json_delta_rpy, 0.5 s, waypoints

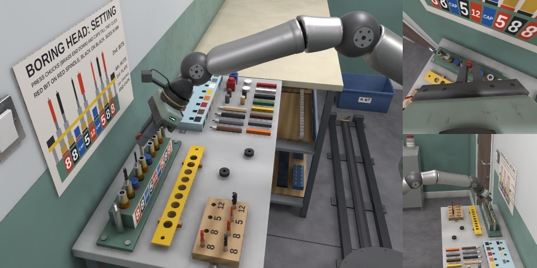R 838 205 988, 57 33 -75, 50 -86 0, 10. Base. Camera 527 861 1515, 19 -79 -59, -97 -22 -2

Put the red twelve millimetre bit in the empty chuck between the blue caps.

{"arm": {"position": {"x": 3.8, "y": -1.0, "z": -5.1}, "rotation": {"roll": 0.1, "pitch": -0.5, "yaw": -0.5}, "grip": 0.00}, "base": {"forward": 0.1, "left": 0.2, "turn_left": 0.0}}
